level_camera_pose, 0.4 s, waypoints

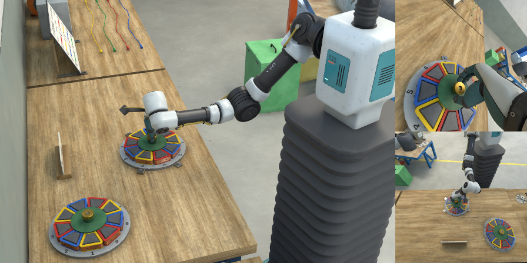R -172 1023 1463, 0 100 0, -15 0 99, 34, tips 15 21 124, 24 70 125, 6 70 126, -10 43 56, -22 42 51. Base. Camera 1093, 0 57 82, 100 0 0
R457756616500600500485500599034t500500500i500500500m500500500r500500500l500500500 B500500500

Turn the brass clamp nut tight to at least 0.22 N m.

R457756616501600500418501558039t500497500i500503500m500504500r500498505l501498505
